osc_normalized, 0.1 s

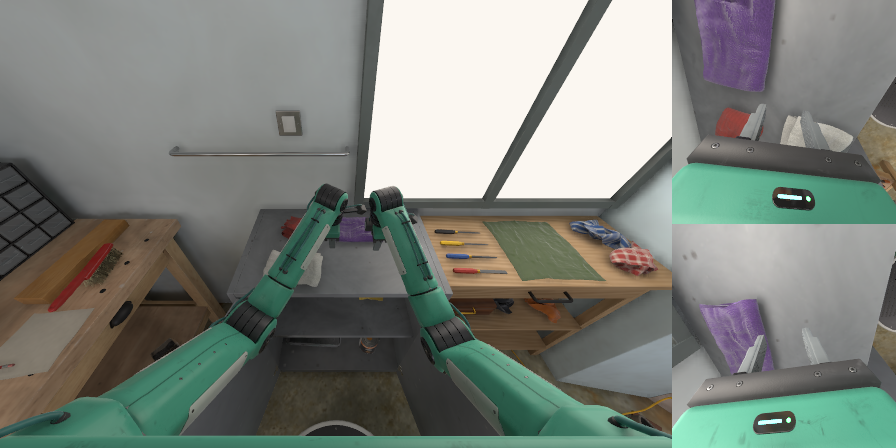R 685 -138 996, 22 0 -98, -98 -1 -22, 53. L 689 13 1003, 24 0 -97, -97 0 -24, 51. Base. Head 0 42. Camera 140 0 1568, 74 0 -67, 0 -100 0

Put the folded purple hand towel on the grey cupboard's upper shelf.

[0.105, -0.028, -0.052, 0.001, 0.058, 0.000, 0.03, 0.107, -0.030, -0.055, 0.000, 0.053, 0.001, 0.06, 0.000, 0.000, 0.000, 0.000, 0.000]
